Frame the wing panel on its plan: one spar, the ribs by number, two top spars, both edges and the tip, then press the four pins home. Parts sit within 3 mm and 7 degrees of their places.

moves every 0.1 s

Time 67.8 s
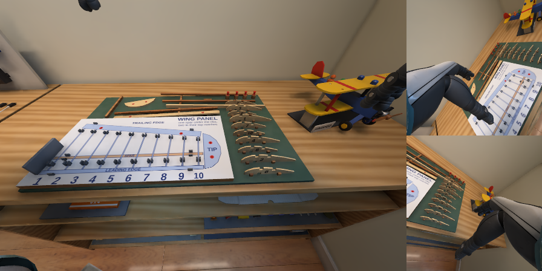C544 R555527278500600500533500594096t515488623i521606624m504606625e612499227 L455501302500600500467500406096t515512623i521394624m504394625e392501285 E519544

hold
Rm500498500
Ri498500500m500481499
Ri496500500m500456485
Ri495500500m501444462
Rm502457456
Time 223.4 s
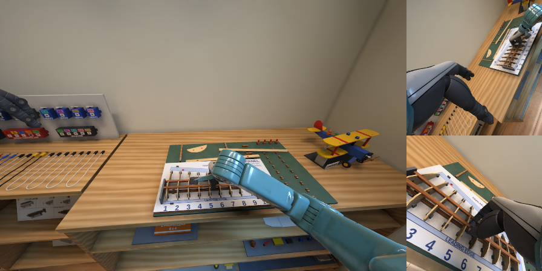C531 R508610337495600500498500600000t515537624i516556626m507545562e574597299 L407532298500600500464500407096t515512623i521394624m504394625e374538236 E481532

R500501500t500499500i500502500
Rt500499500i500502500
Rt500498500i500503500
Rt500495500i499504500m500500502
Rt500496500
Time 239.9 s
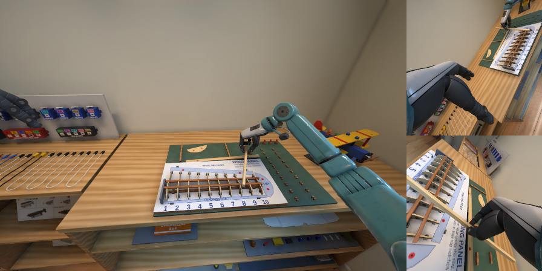C531 R547597370500600502405500532000t515537624i517557625m507544563e596575304 L407533298500600500464500407096t515512623i521394624m504394625e374538236 E481532

R482498478500472500500
R482498478500472500500
R482499478500472500500
R483499478500472500500
R483500477500472500500
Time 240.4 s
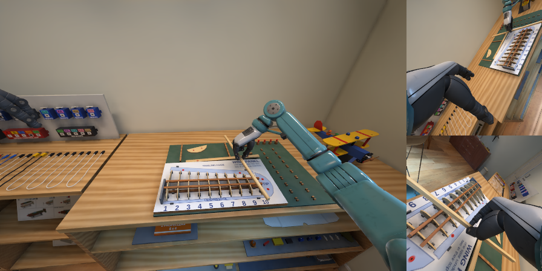C531 R538596358499600502402500480000t515537624i517557625m507544563e590575308 L407533298500600500464500407096t515512623i521394624m504394625e374538236 E481532

R482500478500473500500e490495507
R482500478500473500500e493489508
R483501478499472500500e493488508
R483502478499472500500e491488508
R482502478500472500500e490488508
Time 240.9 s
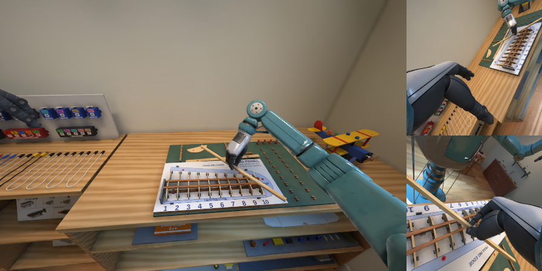C531 R528597346498600502425500434000t515537624i517557625m507544563e585570312 L407532298500600500464500407096t515512623i521394624m504394625e374538236 E481532

R482502478500472500500e489488507
R483503478500473501500e487489508
R483505478500473501500e486490508
R482507477500472500500e484490508
R482508478500472500500e482489508
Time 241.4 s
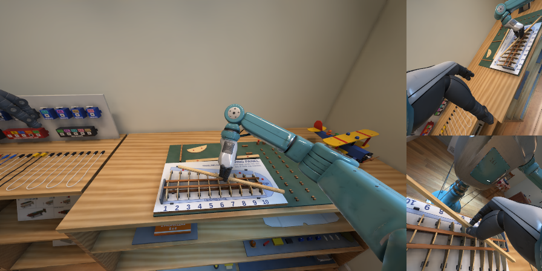C531 R519599334497600501468500405000t515537624i517557625m507544563e578564316 L407532298500600500464500407096t515512623i521394624m504394625e374538236 E481532

R483510479500474500500e482490507
R486516483500479500500e484493505
R490520487500484500500e488497503
R495518493499491501500e493500501
R498514498e498501500
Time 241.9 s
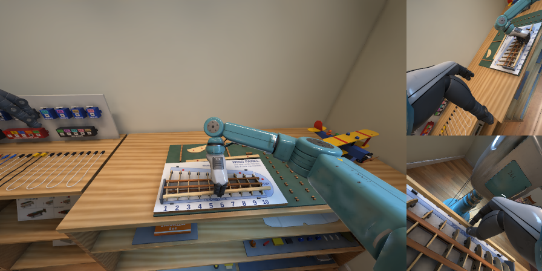C531 R512607326497600500503500400000t515537624i517557625m507544563e570562318 L407533298500600500464500407096t515512623i521394624m504394625e374538236 E481532

R500508500500500500500
hold
R500500500
hold
hold
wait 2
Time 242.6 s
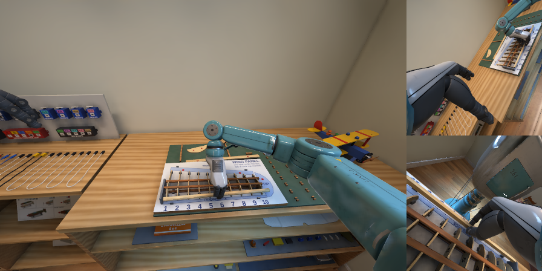C531 R512609326497600500503500400000t515537624i517557625m507544563e570562318 L407533298500600500464500407096t515512623i521394624m504394625e374538236 E481532

R499502500497501500500
R497505500495503500500
R498507500t502509498i501492498m500501500
R499507500
R500507499
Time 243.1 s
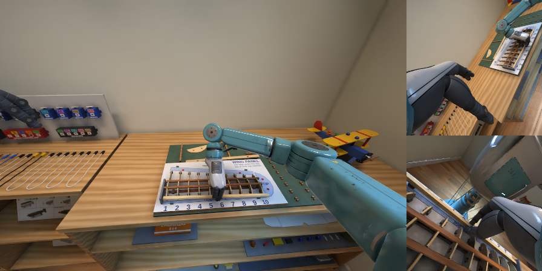C531 R511612326497600495500495400000t516538624i516558626m507545563e569564318 L407533299500600500464500407096t515512623i521394624m504394625e374538236 E481532

R500507499
R500505500
R500503502
R500501502
R500500502
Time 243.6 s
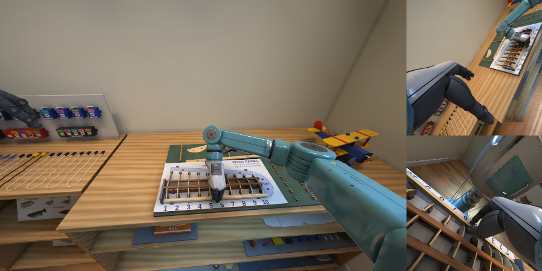C531 R511614326497600495500495400000t516538624i516558626m507545563e569565318 L407533299500600500464500407096t515512623i521394624m504394625e374538236 E481532

R500501502
hold
R499501500
R498501500
hold
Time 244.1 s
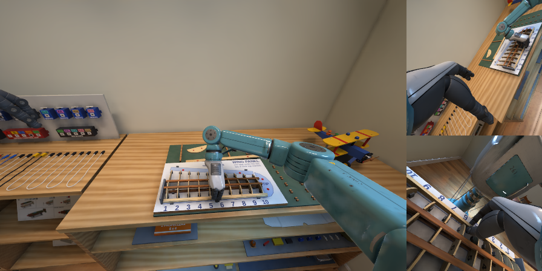C531 R511615327497600495500495400000t516538624i516558626m507545563e568565318 L407533299500600500464500407096t515512623i521394624m504394625e374538236 E481532

R499501500
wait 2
Rt501506498i501493498
Rt500502499i500498499
Rt500499500i500501500
Rt500499500
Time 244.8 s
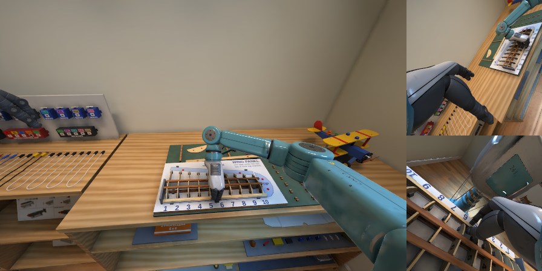C531 R511615327497600495500495400001t516536624i516559626m507545563e568565318 L407533299500600500464500407096t515512623i521394624m504394625e374538236 E481532

Rt500498500i500502500
Rt501497500i500502500
Rt500494500i499505500m500499502
Rt500495500i499503500m500501504
Rt499497500m500500505
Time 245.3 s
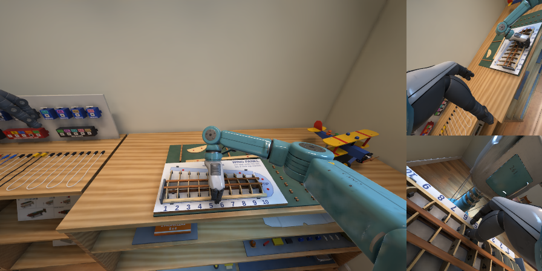C531 R511615327497600495500495400008t516531624i516563626m507545565e568565318 L407533299500600500464500407096t515512623i521394624m504394625e374538236 E481532

Rm500497505
Rm500498505
Rm500499504
hold
Rm500500502
Rm500500502
R500499500m499500502
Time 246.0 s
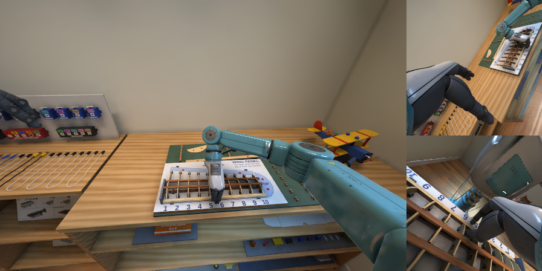C531 R511615327497600495500495400007t515531624i516563626m507543572e568565318 L407533299500600500464500407096t515512623i521394624m504394625e374538236 E481532

R500496500
R500492500m500501501
R500485500
R500479500e502488502
R500477499499500500500e502483503
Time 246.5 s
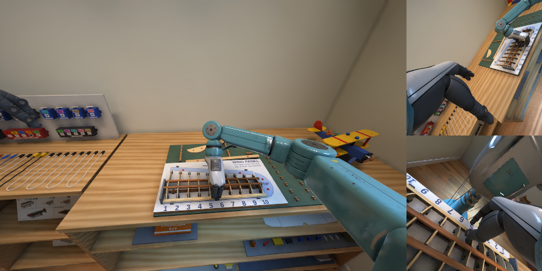C531 R511609327497600496500496400008t515531624i516563626m507544574e568562319 L407533298500600500464500407096t515512623i521394624m504394625e374538236 E481532

R500478499e502482503
R500486500e501488502
hold
hold
hold
Rt500499500i499502500
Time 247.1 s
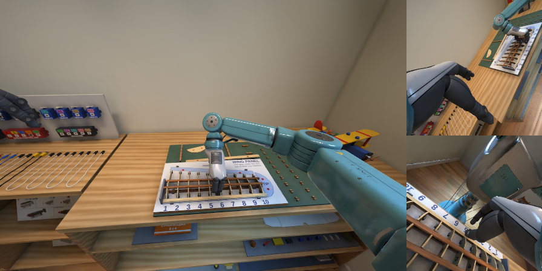C531 R511602326497600495500495400008t515531624i516563626m507544574e569557319 L407532298500600500464500407096t515512623i521394624m504394625e374538236 E481532

Rt500490502i499512502
Rt500475502i499526501
Rt500464499i499532499
Rt501469498i501530497
Rt500478496i501519496
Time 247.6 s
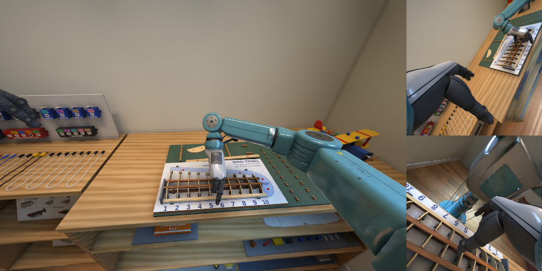C531 R511602326497600495500495400062t515495625i515600625m507544574e569557319 L407532298500600500464500407096t515512623i521394624m504394625e374538236 E481532

Ri501510498
hold
hold
Rt500499500
hold
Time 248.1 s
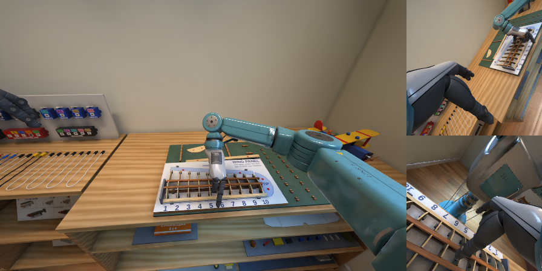C531 R511602326497600495500495400073t515487623i515606624m507544574e569557319 L407532298500600500464500407096t515512623i521394624m504394625e374538236 E481532

hold
R502500502t500504501i500497501
R508500509500502500500t500511502i500489502
R514500518500505500500t500511501i500484500
R519500524501510500500t500512500i500486497
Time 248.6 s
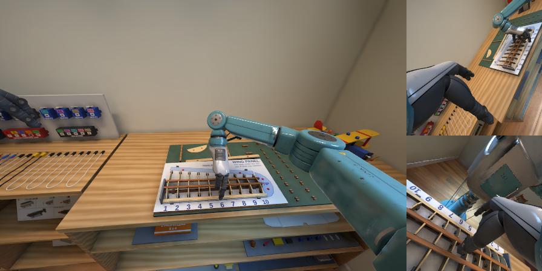C531 R515602331496600495495495400055t515498625i515592625m507544574e570556319 L407532298500600500464500407096t515512623i521394624m504394625e374538236 E481532

R522501528501516500500t500510495i500489490
R524501529500522500500t500511489i501488483
R524501529500525500500t501512483i501489486
R522501526501527499500t501510486i501490492e520496494
R519501524501528499500t501511491i500497498e520496494
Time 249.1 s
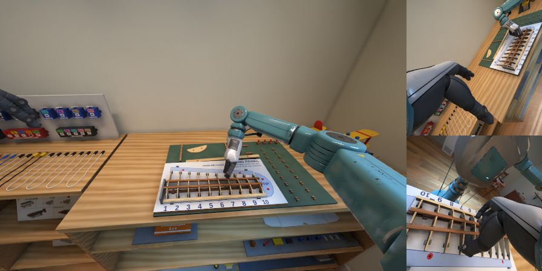C531 R527603346495600497453496412029t516516608i516574608m507544574e579556317 L407533298500600500464500407096t515512623i521394624m504394625e374538236 E481532

R517500522501528499500t500504497i501496500e520498493
R516501520500528500500t500504499i500498500e520500493
R516501519500528500500t499500500
R515501518500527499500t500503500i500497499m500500498
R514501517500527499500i500499500m499500500
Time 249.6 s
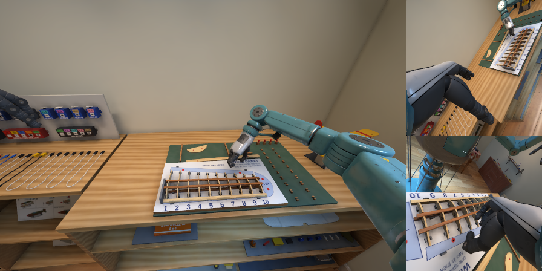C531 R535603357496600499416496447022t516521607i517571607m507544573e589556313 L407532298500600500464500407096t515512623i521394624m504394625e374538236 E481532

R514501517501528500500t500501499i500498499
R514501517501528500500t501501500i500501500m500500501
R513501516500527499500
R512502515500527499500e516496490
R512502515500528500500e517494489
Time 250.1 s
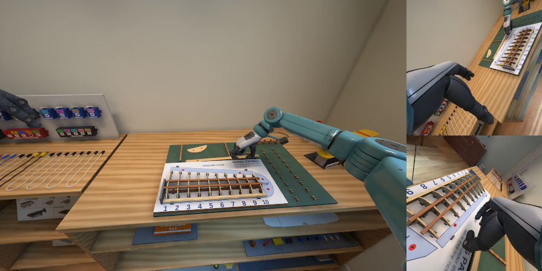C531 R543604366498600501400498496020t517522606i517571607m506544574e599555308 L407533298500600500464500407096t515512623i521394624m504394625e374538236 E481532

R512501515500528500500
R512502515500527500500
R511502515500527500500
R511503514500528500500
R511503513500528500500
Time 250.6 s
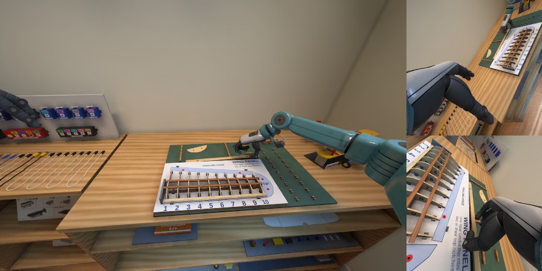C531 R549606374499600502411498546020t517522606i517571607m506544574e606554303 L407533298500600500464500407096t515512623i521394624m504394625e374538236 E481532

R511503513499528500500
R510502514499528500500
R510503513500528500500
R510504513500527500500
R510505513499527500500
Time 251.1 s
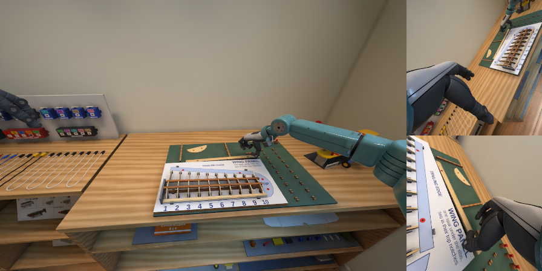C531 R554607381500600501445499583020t517522606i517571607m506544574e608553301 L407532298500600500464500407096t515512623i521394624m504394625e374538236 E481532

R510505513499528500500e496496504
R509506512500528500500
R508506510500524500500
R507507508500519500500
R505509506500515500500
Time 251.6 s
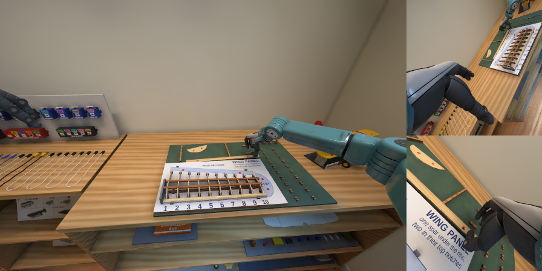C531 R559611386500600501485499599020t517522606i517571607m506544574e605552303 L407533298500600500464500407096t515512623i521394624m504394625e374538236 E481532

R504510505500512500500
R502509502
R500507501500502500500
R500504500
hold
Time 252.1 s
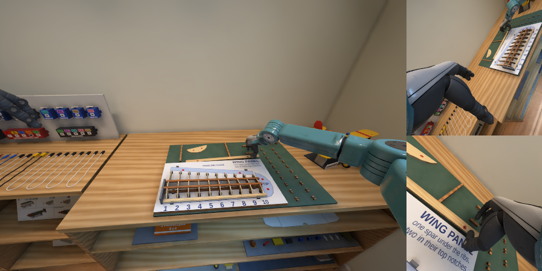C531 R560614387500600500493499600020t517522606i517571607m506544574e604554304 L407533298500600500464500407096t515512623i521394624m504394625e374538236 E481532

hold
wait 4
R502507501
R503513501499499500500
R503514501
R501509501
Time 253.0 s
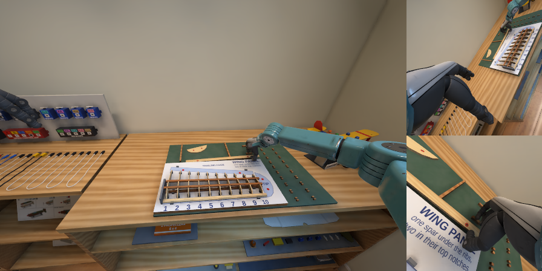C531 R561618388500600500492500600020t517522606i517571607m506544574e603555304 L407533298500600500464500407096t515512623i521394624m504394625e374538236 E481532

R500505503
R499502506
R499501510
R499501513
R499501516
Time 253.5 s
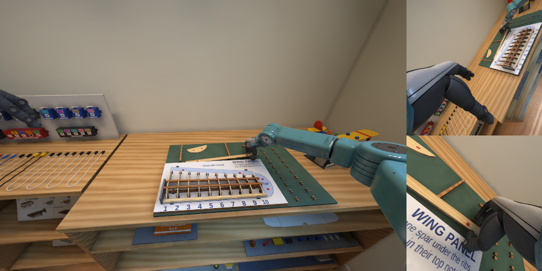C531 R560620392500600499492501600020t517522606i517571607m506544574e600557307 L407533298500600500464500407096t515512623i521394624m504394625e374538236 E481532

R498500518
R498500519
R499500519
R499500519
R499500518
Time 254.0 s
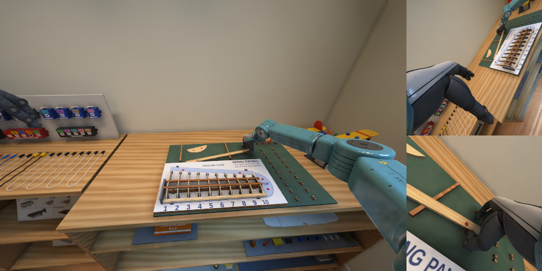C531 R559620402500600499492501600020t517522606i517571607m506544574e590558312 L407533298500600500464500407096t515512623i521394624m504394625e374538236 E481532

R499500516
R499500513
R499498508
R500495502
R500488500e504491499
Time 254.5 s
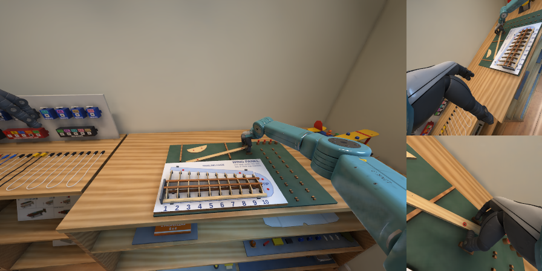C531 R559619407500600499492501600020t517522606i517571607m506544574e584559315 L407533298500600500464500407096t515512623i521394624m504394625e374538236 E481532

R499484499
R488486496500498500500
R475490491499495500500
R464494487498493500500
R457497485498492500500
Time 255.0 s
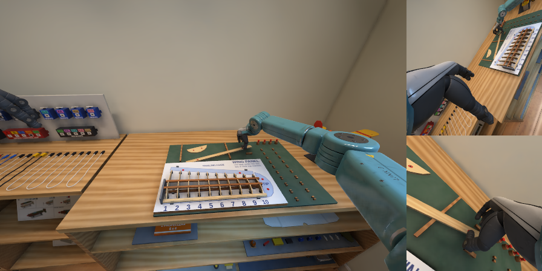C531 R550613404500600498486502599020t517522606i517571607m506544574e584555315 L407533298500600500464500407096t515512623i521394624m504394625e374538236 E481532

R453499484498491500500e490497504
R454500484498491500500e487497505
R460502486498493500500e487499504
R468503489499494500500
R476505492499495500500
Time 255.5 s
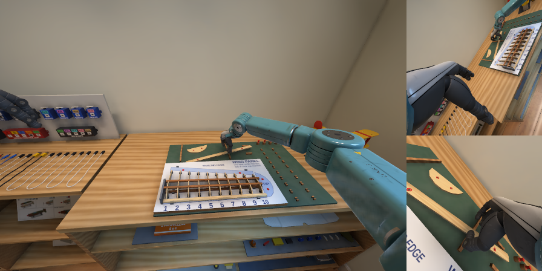C531 R528613396501600496472504596020t517522606i517571607m506544574e578555318 L407533298500600500464500407096t515512623i521394624m504394625e374538236 E481532

R482506494499496500500
R490507497
R497506499
R500504500
hold
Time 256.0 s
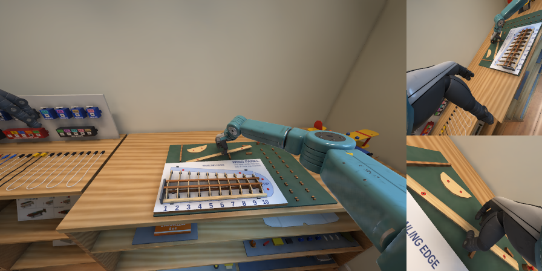C531 R523616394501600495469505595020t517522606i517571607m506544574e576556318 L407533298500600500464500407096t515512623i521394624m504394625e374538236 E481532

hold
hold
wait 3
R501507500
R501513499501499499500
R500513500
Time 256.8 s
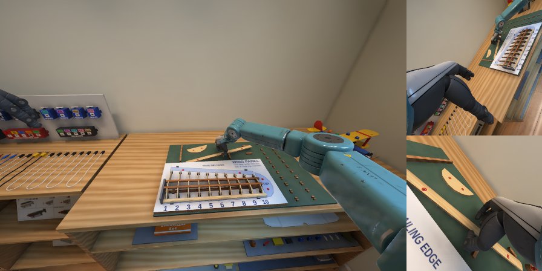C531 R523620394502600496468505595020t517522606i517571607m506544574e576558318 L407533298500600500464500407096t515512623i521394624m504394625e374538236 E481532

R500508500
R500504500
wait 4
Rt500503500i500498501
Rt500505500i500496501
Ri500495500
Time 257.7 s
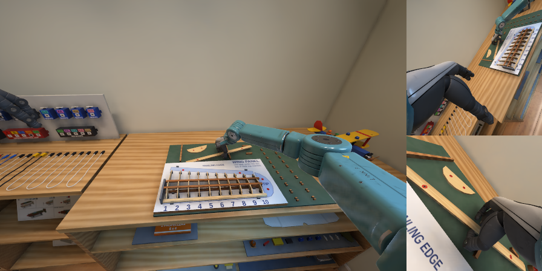C531 R523621394502600496468505595018t517524607i517570608m506544574e575559318 L407533298500600500464500407096t515512623i521394624m504394625e374538236 E481532

Ri501495500
Ri501495500
Rt500501500i500495500
Rt500502500i500495500
Rt500503500i500495500
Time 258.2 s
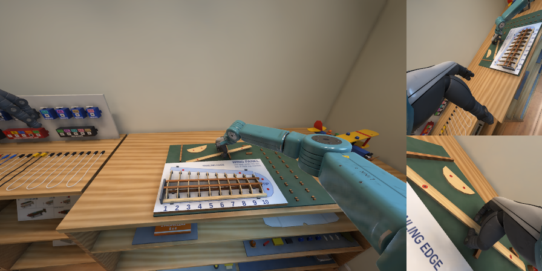C531 R523621394502600496468505595010t517528607i518562608m506544574e575559318 L407533298500600500464500407096t515512623i521394624m504394625e374538236 E481532

Rt500501500i500499500
Rt500501499i500498498
Rt501503498i501496497m500500497
Rt501504498i501495497
Rt501505498i501494498m500500497
R500500500500501500500t500504498m500500497
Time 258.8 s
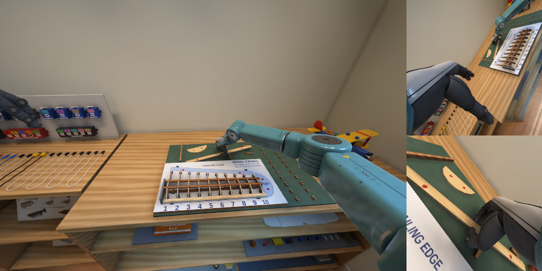C531 R523621394502600496468505595008t518530606i518562608m506544571e575559318 L407533298500600500464500407096t515512623i521394624m504394625e374538236 E481532

R500500501m500500497
R500501501500501500500m500500497
hold
Rm500500497
hold
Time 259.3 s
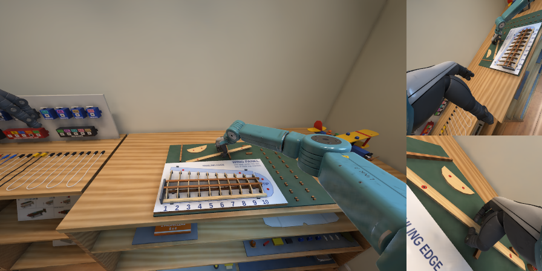C531 R523621394502600496469504595008t517530607i518562608m506544566e575559318 L407533298500600500464500407096t515512623i521394624m504394625e374538236 E481532

R500500500
R500497500m500500497
R500493500
R500486500
R499481498500501500500
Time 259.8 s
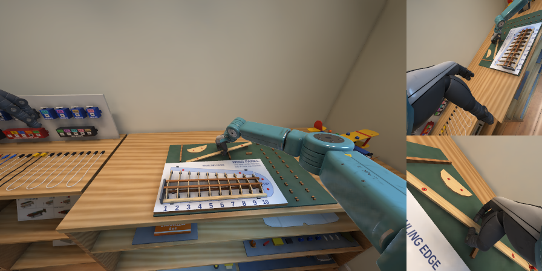C531 R523617394502600496469505595008t518530606i518562609m507544563e576557318 L407533298500600500464500407096t515512623i521394624m504394625e374538236 E481532

R495482489500504501500
R490487477499508502500e512489498
R485492465499511502500
R482493457499514503500t499502499i501495497m500501501
R480495455499515503500
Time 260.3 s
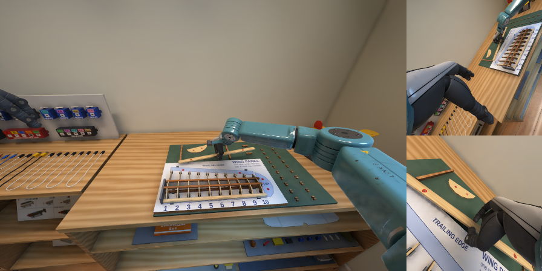C531 R516611378497600495487504599008t518530607i518562608m507544563e582553317 L407532298500600500464500407096t515512623i521394624m504394625e374538236 E481532

R481497456499515503500m500500502
R483501462499512503500
R487505471500509502500
R493509484500506501500
R498512495e497502501
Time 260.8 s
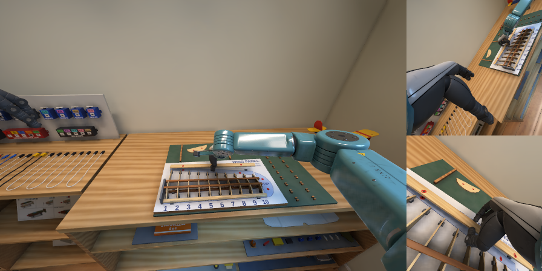C531 R509613363492600497505504600008t517530607i518562608m507544565e581555317 L407532298500600500464500407096t515512623i521394624m504394625e374538236 E481532

R500508500499500500500
R500503500
hold
hold
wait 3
R499498501501501504500
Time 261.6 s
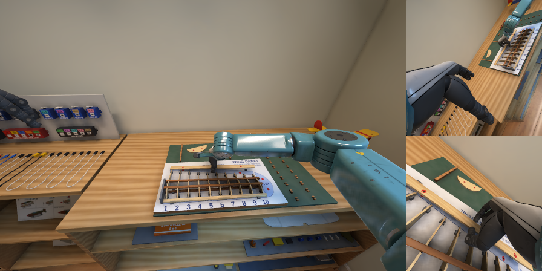C531 R509615363492600496504504600008t517530607i518562608m507544565e581555317 L407532298500600500464500407096t515512623i521394624m504394625e374538236 E481532

R499496501502503507500
hold
R500499499500501502500
R500500500
hold
hold
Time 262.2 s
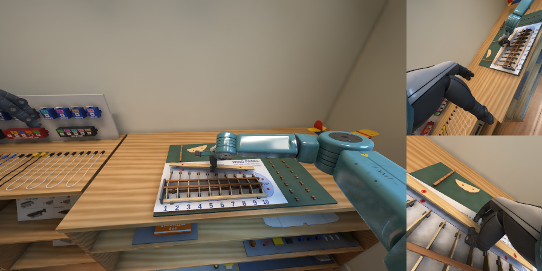C531 R509614363486599497507504600008t517530607i518562608m507544565e583555316 L407532298500600500464500407096t515512623i521394624m504394625e374538236 E481532

hold
hold
R500502499506500499500
R500505499513500499500
R501506498515500499500
R501505499514499499500
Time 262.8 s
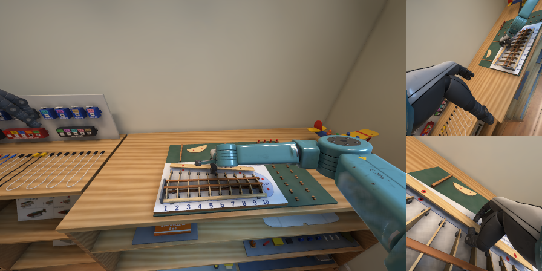C531 R509615363487598514507486599008t517530607i518562608m507544565e584558315 L407532298500600500464500407096t515512623i521394624m504394625e374538236 E481532

R500506499508499500500
R499507499503500500500
R499506500
R500506500
R500504499
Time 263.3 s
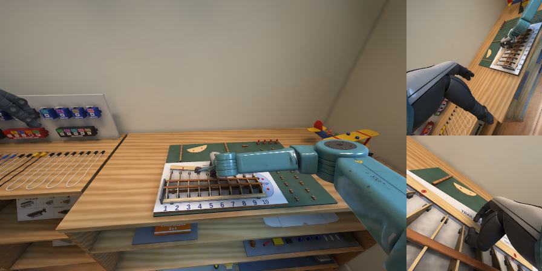C531 R509619363487597519506481598008t517530607i518562608m507544565e584561315 L407532298500600500464500407096t515512623i521394624m504394625e374538236 E481532

R500501497
R500501497499500500500
R501501498497500500500
R501502499492500500500
R500503500487500501500e498492502
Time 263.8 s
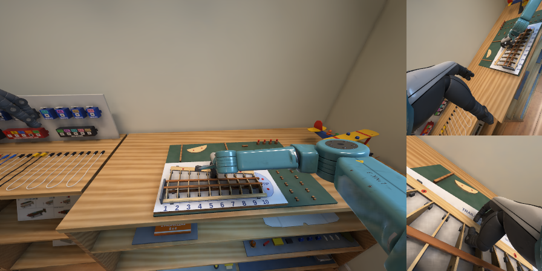C531 R509619362487598511507489599008t517531606i518563608m507544565e584560315 L407532298500600500464500407096t515512623i521394624m504394625e374538236 E481532

R500503501487500501500
R500502501490500501500
R500501501494500501500
hold
hold
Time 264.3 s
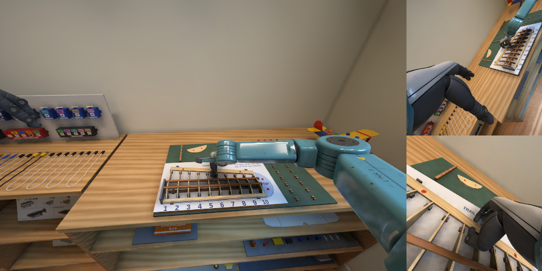C531 R509620362485599499507502600008t517530607i518562608m507544565e583558315 L407533298500600500464500407096t515512623i521394624m504394625e374538236 E481532

Rt500501499i501496498m500500501
Ri500499500
Rt500499500i500501500m500500499
Rt500498500i500502500m500500499
Rt500497501i500502500
Rt500497500i500503500
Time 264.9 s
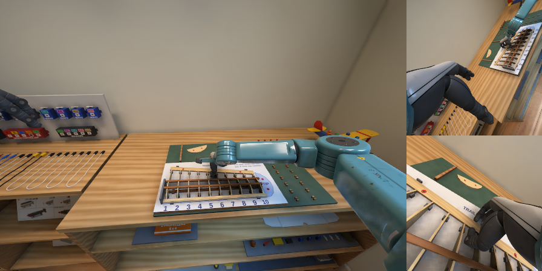C531 R509620362485599499507502600010t518529607i518563607m507544565e583558315 L407532298500600500464500407096t515512623i521394624m504394625e374538236 E481532

Rt499494501i499507500m500500502
Rt499494501i499508500m500499505
Rt499495500i499507500m500500506
Rm500500506
Rm500500505
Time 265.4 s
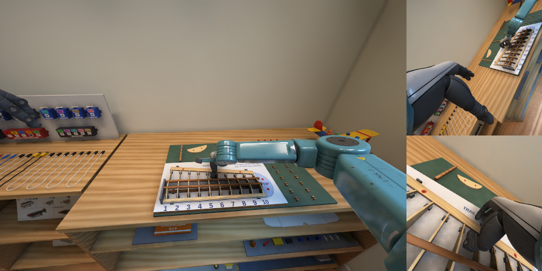C531 R509620362485599499507502600020t517523607i517571607m507544571e583558315 L407532298500600500464500407096t515512623i521394624m504394625e374538236 E481532

Rt500500499
Rt500504499i500497500m499500500
R500500500t500503499i500498500m500500497
Rt500503500i500497500
R500497500t500502500i500498500m500500497
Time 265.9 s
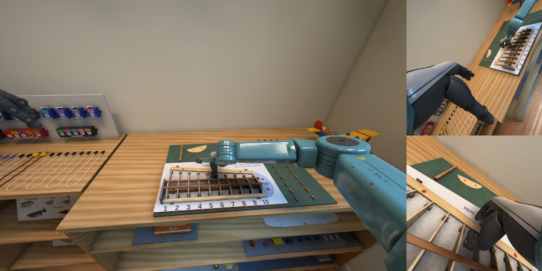C531 R509620362485599499507502600017t517525606i517570607m506544571e583558315 L407532298500600500464500407096t515512623i521394624m504394625e374538236 E481532

R500483500t500503500i500497500m500500497
R500468500t500499501i500501501m500500504
R500461500
R500463500e501481501
R500476500
